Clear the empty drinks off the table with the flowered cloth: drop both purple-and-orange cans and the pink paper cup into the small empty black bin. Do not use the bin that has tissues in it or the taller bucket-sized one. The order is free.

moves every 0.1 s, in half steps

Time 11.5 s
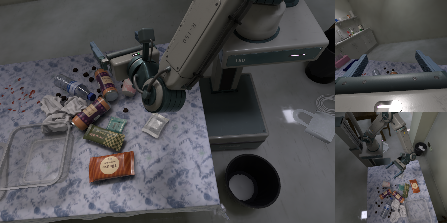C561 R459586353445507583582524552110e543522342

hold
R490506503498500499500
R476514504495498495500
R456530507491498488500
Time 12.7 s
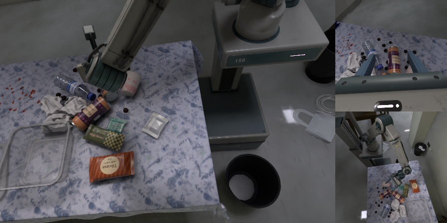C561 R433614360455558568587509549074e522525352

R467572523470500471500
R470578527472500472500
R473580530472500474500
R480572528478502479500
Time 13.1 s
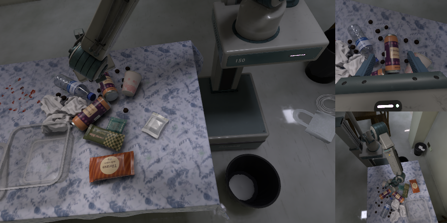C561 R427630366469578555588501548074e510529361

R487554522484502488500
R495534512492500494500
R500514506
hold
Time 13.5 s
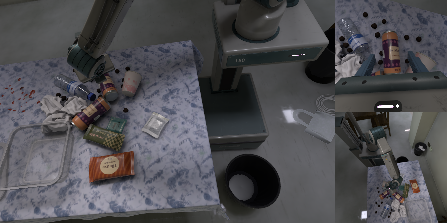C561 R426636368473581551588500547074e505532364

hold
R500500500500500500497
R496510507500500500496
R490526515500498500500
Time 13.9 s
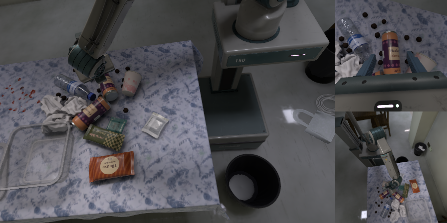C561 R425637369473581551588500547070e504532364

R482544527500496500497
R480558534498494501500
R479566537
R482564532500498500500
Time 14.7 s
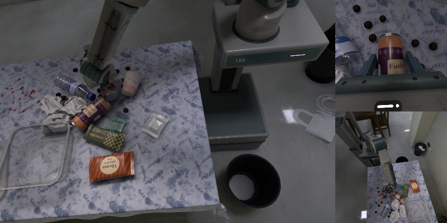C561 R419657379471582550587500550067e495545365

hold
R500504500
hold
R500500500500500500497
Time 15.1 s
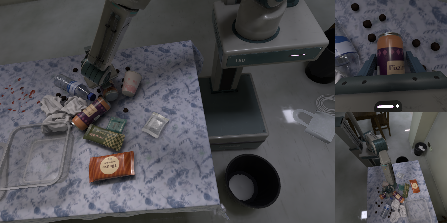C561 R419658379471582550587500550067e494546365

R500498500500500500496
R500498500500500500497
hold
R500500500500500500497
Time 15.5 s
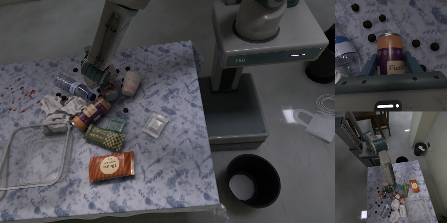C561 R419658379471582550587500550061e494546365

hold
R500500500500500500497
hold
R500500500500500500497
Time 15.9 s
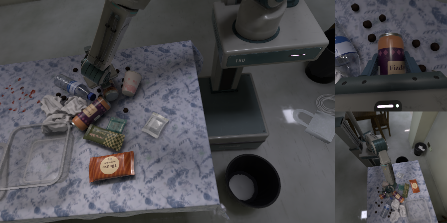C561 R419658379471582550587500550055e494546365

hold
R500492500
R500478500
R502456499
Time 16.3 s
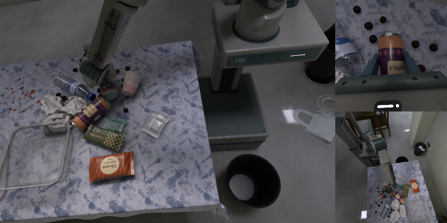C561 R419655379471582550587500550054e495545365

R502434501e516456523
R508422498
R519420493
R529434486
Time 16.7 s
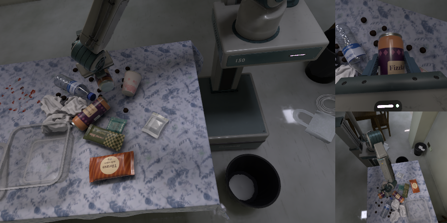C561 R421640378471582550587500550054e500535369

R531452486
R524474489
hold
hold
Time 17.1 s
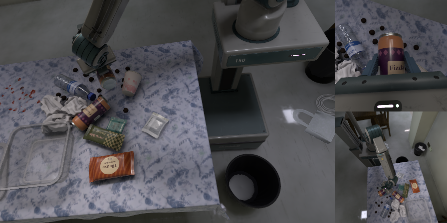C561 R425635376471582550587500550054e505529369

hold
hold
R516496492500498500500
R535494483500494500500
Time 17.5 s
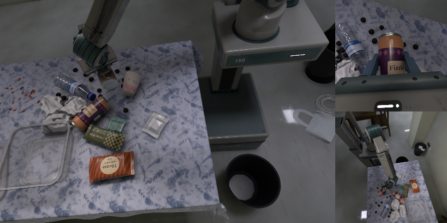C561 R427635375471582550586500551054e505528369

R560488468500488500500
R579488456500484500500
R594488448500480500500
R602488446500476500500
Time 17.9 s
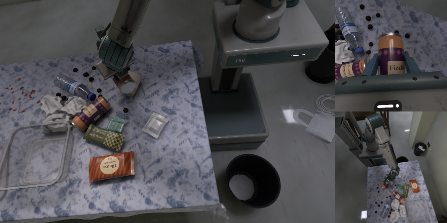C561 R444633366464582546579500561054e516520366

R606490445499472498500
R605494443499470498500
R604498441500468500500
R604500441500468500500
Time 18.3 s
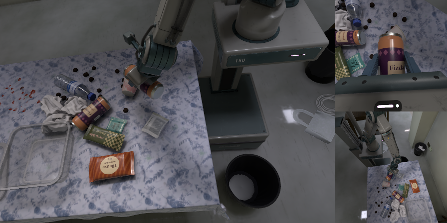C561 R462631357456582538566500575054e531512364

R605500443499466498500
R605500443499464498500
R604500441500462500500e555480504
R606500439500462500500
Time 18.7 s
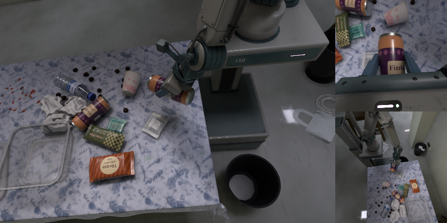C561 R484631345448582526545501589054e544507364

R604500441500460500500
R604502441500460500500
R604504441500460500500
R604510441499460498500
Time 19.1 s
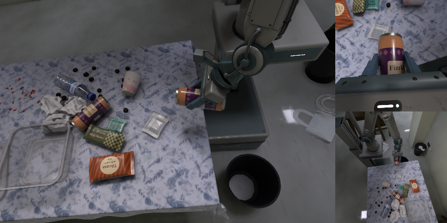C561 R508632332443581508514500599054e554505364

R603516444499460498500
R603522444500458500500
R601532444500458500500
R599540445500460500500
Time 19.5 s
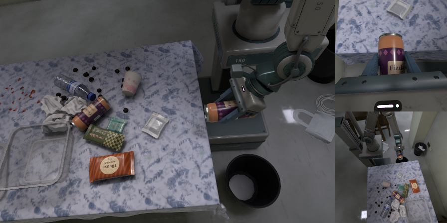C561 R529637320443582491485500599054e562506359

R595550446500460500500
R591558447500460500500
R588568450500458500500e527552429
R583576453500458500500
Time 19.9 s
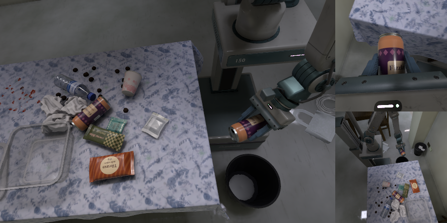C561 R548649310447581475457500590054e569514346

R578586459498460501500
R572592460498462501500
R565598464498462501500
R558600468498464501500
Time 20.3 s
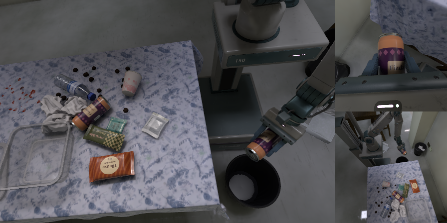C561 R561666303454581463437500578054e575531330

R552604472499466502500
R547608473499466502500
R539612477498468501500
R534614481496470501500
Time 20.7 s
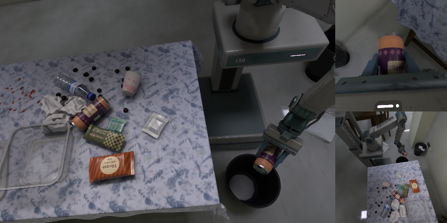C561 R572691297465580451419500559054e580554317

R531614484496474501500
R529614484498476501500
R525614485498480501500
R522616488498484501500
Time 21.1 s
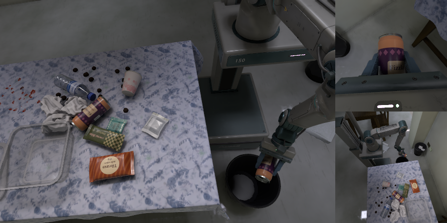C561 R578715294472579445411500545054e583579311

R520616491498490501500
R520616491498496501500
R518616491498498501500
R516618492498500501500
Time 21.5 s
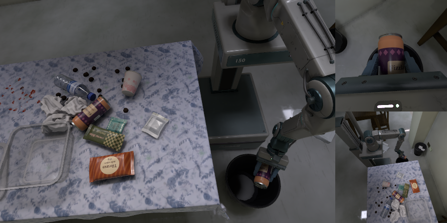C561 R582739292473578443409500542054e587604313

R514618492498500501500
R513616493498500501500
R511610495e501610543
R509600496
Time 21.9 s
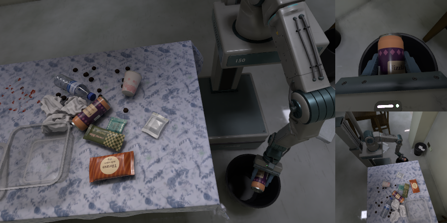C561 R584760291473577442410500543054e589628320

R507578496
R506552498
R504526499
hold
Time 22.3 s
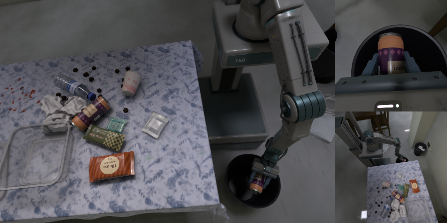C561 R585773291473577442410500543054e589640327

R500500500498500501500
hold
hold
R499498498500500500527
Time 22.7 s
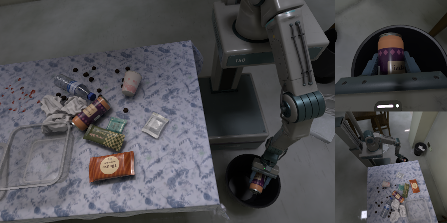C561 R585773291473576441410500543055e590640327

hold
R500500500
hold
hold
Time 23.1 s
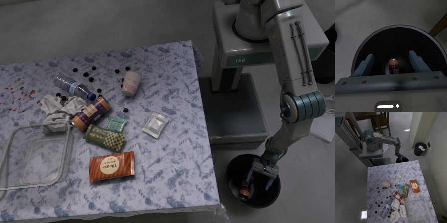C561 R585773290473576442410500543081e590640327

hold
hold
hold
hold
